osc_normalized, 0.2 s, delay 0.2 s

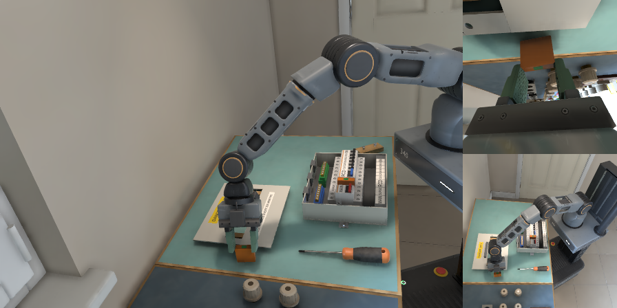R 666 79 55, 14 40 -90, -94 34 0, 43. Base. Camera 739 797 703, -10 -87 -49, -97 20 -16

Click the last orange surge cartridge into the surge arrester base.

[-0.174, -0.051, 0.086, 0.000, -0.005, 0.422, 0.31, 0.000, 0.000, 0.000]
